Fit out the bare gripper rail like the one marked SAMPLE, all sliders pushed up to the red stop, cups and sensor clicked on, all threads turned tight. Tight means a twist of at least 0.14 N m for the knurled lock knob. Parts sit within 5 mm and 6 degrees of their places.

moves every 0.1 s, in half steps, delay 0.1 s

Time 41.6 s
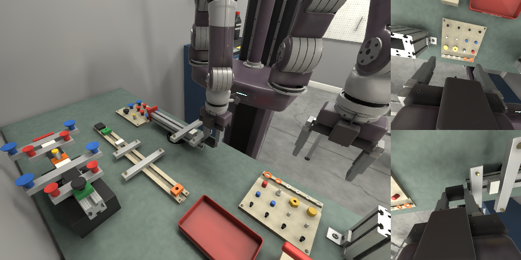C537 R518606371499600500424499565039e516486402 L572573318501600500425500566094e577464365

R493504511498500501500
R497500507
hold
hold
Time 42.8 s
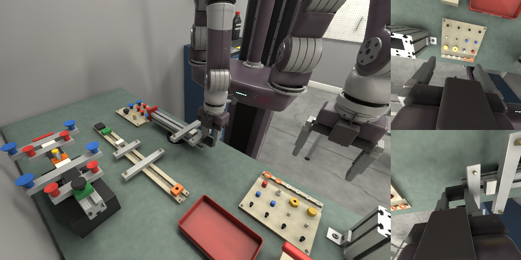C537 R516607374499600500424499565039e515486402 L572573318501600500425500566094e577464365

R496502500500498500500
R496502500
R495502499
R496502500
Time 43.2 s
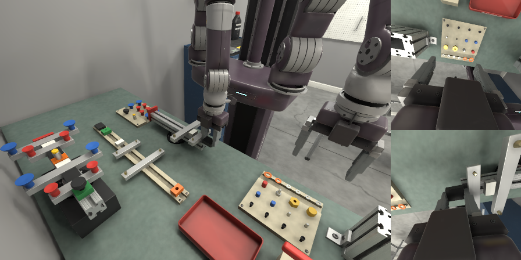C537 R516607373499600501424499565039e515486402 L572573318501600500425500566094e577464365

R495502503
R493500509
R490500511500500500500
R488500512
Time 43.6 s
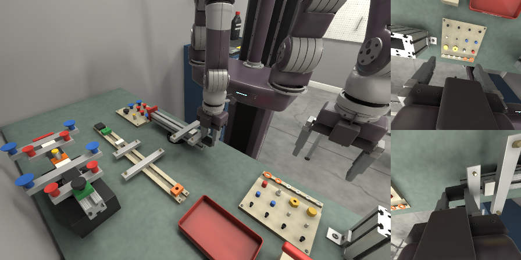C537 R515607374499600500424499565039e514486403 L572573318501600500425500566094e577464365

R490500511
R492500510
R492500510
R490500511
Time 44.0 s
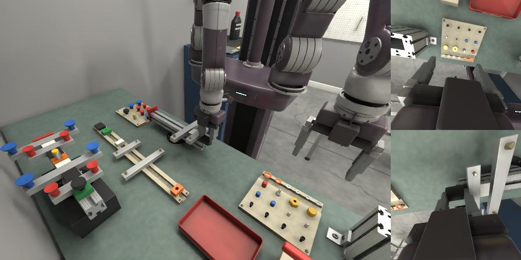C537 R513607376499600500424499565039e513485403 L572573318501600500425500566094e577464365

R490500511
R490500511
R490500511
R490500511
